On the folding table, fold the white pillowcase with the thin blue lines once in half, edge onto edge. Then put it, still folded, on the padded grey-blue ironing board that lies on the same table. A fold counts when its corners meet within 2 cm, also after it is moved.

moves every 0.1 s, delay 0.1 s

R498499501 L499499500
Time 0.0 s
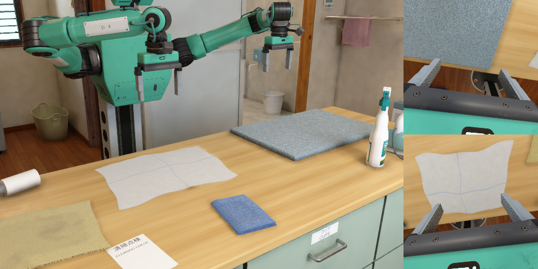C520 R466574519499600501417500445110e375531539 L571572619500600501417500445110e564530712

R498501499500499500500 L497501497500498500500
R497504496500496500493 L494504492500495500493
R494510492500492499500 L490509484500491499500
R491515488500489499495 L485515474500486499495
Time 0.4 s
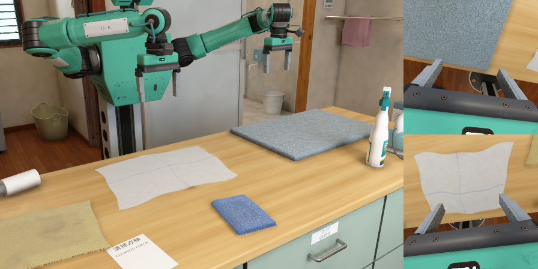C520 R465576517499600501420500440103e375533538 L569574616500600501420501439103e564529709

R490520486500486499500 L481519467501483499500
R490521485501485500495 L480521464501481500495e497493462
R489521484501484500500 L480522465500480500500e495493461
R489520484500484499495 L480522466500480500495
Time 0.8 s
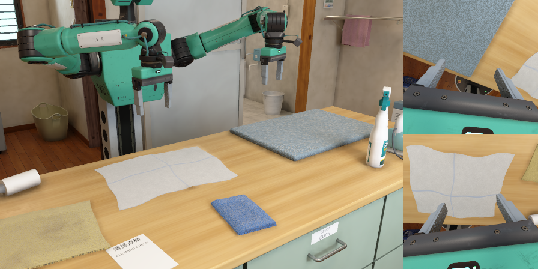C520 R461585510500600502435501424093e372538536 L562583602501600502439502420093e563526695

R490520485500484499500 L481521466500481499500
R490520485500484499495 L480521465500481499495
R490522485500484500500 L480521464500480500500
R490521485500485500495e499510498 L481521465500481500495
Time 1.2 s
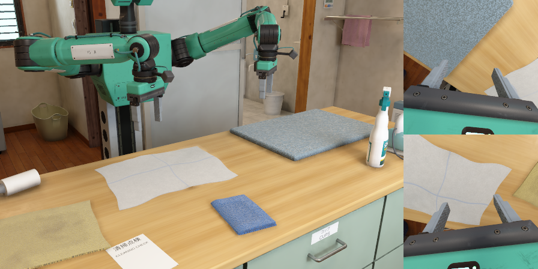C520 R458594504501600502454502411083e369544535 L554593587501600503464503407083e561527678

R490521485500485500500 L481522465500481500500
R489520485500484499495 L481522465500480500495e485504456
R489520485501484499500 L480521465500480500500
R490520485501485500495 L481520466500481499495
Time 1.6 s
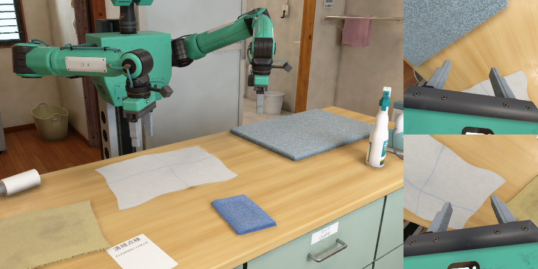C520 R453603497501600503475504403073e367549534 L546602572500600504492504400073e555528662

R491521485500485500500 L481522466500481500500
R491521486500484500495 L482522466500481500494
R490520486500484500500 L481522466500481500500
R490520485500485500495 L480521466500481500495
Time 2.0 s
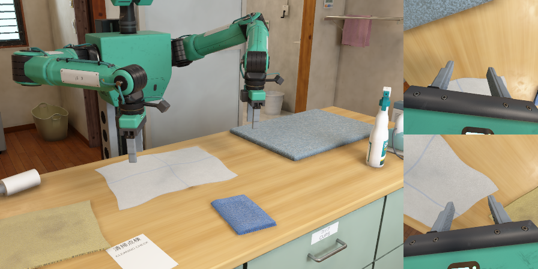C520 R450612491500600504498504400063e367554533 L538612557499600505520505402062e547534645

R490520485501485500500 L481521466500481500500
R491520485501484500494 L481521465500480500495
R491520486500484500500e509509499 L481521465500480500500
R490520486500484500495 L481521465500481500495
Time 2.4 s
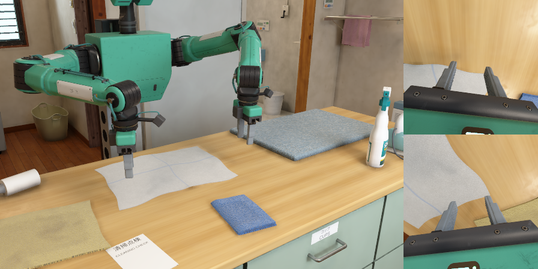C520 R446621484499600506520506402052e368559533 L530621542497600505546506412053e537542630

R490519486500485500500 L482520467500481500500
R491519486500485500500 L482519468500482500500
R493516489500488501500 L485516473500485500500
R495510492500491501500 L489511481500489500500
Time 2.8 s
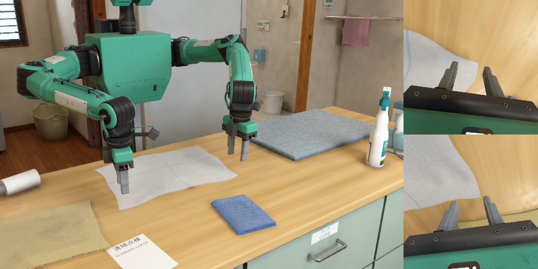C520 R442629478498600506540507409047e370563533 L523629528496600506567507426048e523554617

R497505497500495500500 L495505491499493500500
hold
L500499502
hold
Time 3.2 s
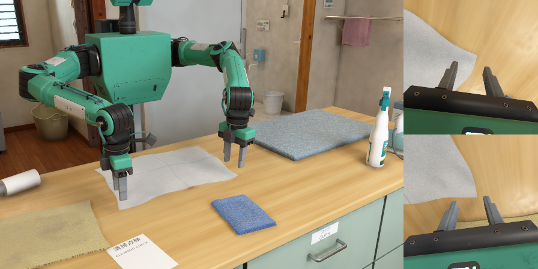C520 R441631476497600506544507410047e371564533 L521631525495600505571507430048e520556615

R500499501
hold
L500499503
R500497503 L500498504
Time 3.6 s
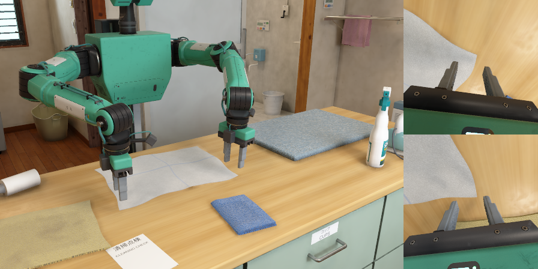C520 R441631476497600506544507410047e371564533 L521631525495600505571507430048e520556615

L501498504
hold
hold
R500501502 L500500502
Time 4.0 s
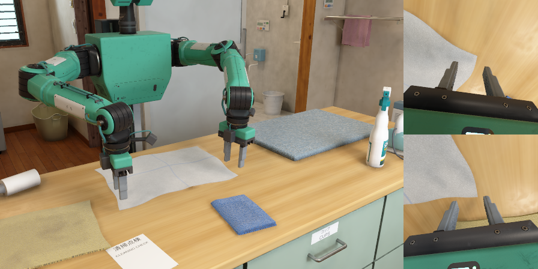C520 R441631477497600506544507410047e371564533 L522631526495600505571507430048e520556615

R501509503 L499509503
R501518503 L498518504
R501522503 L499523504e494515495
R500522503500501500500 L499522503
